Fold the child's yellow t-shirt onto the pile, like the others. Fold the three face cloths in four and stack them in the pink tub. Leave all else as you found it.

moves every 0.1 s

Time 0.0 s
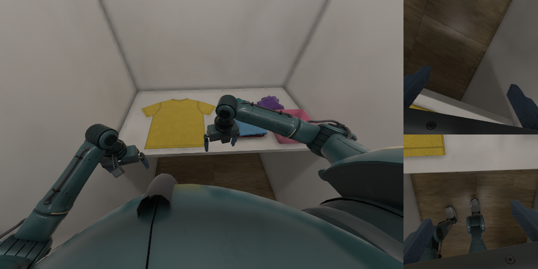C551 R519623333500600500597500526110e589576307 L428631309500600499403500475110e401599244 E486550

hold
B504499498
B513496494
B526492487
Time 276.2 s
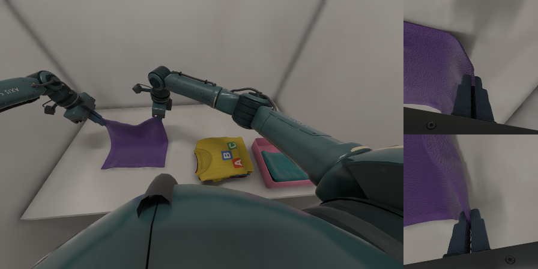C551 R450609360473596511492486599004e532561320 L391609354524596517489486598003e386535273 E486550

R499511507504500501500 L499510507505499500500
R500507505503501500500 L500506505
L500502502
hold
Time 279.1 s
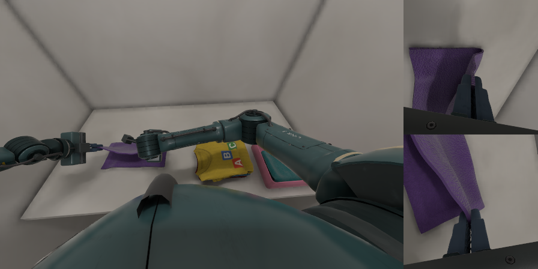C551 R453620332480580557501442582004e537573317 L392620330514580559491442581003e366539234 E486550

R501511489504500500500 L501510490504500500500
R501510491503500500500 L501510491503500500500
R501511491502500500500 L501510491503500500500
R501510492502500500500 L501510492503500500500
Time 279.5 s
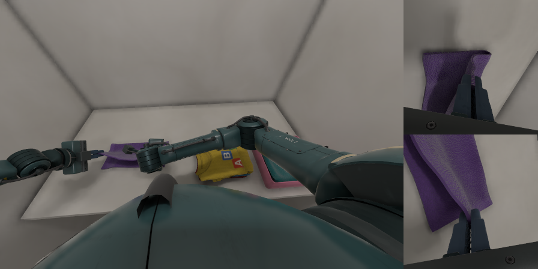C551 R453625327480577561502438579004e536576314 L392625325514577563491438578003e366542231 E486550

R501510494503500500500 L500510494503500500500
R500509495 L500509495
R500506497501500500500 L500505497501499500500
hold
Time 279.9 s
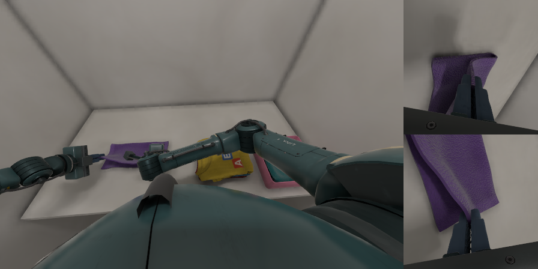C551 R453628326480575563502436577004e536579313 L392628323513575565490436576003e366544229 E486550

L500500500
hold
hold
L500500500
hold
R501500501
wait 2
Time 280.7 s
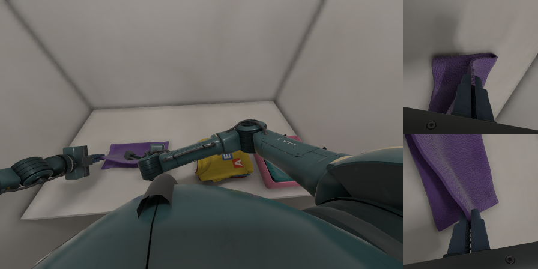C551 R454628326480575563502436577004e536579313 L392628323513575565490436576003e366544229 E486550

hold
R500503499 L500503499
R500506498 L500506498
R500508498 L500507498
R500508498 L500507498
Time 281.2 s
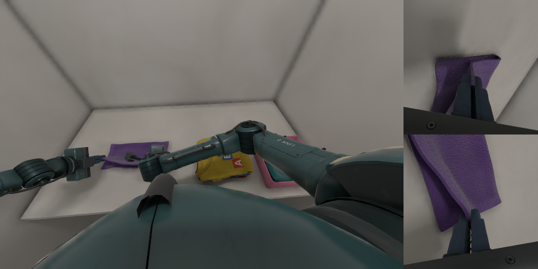C551 R454630325480575563502436577004e536580312 L392630323513575564490436576003e366545229 E486550

R500508497 L500507497
R500507497 L500507497
R501507498 L499507497
R501507498 L500507498
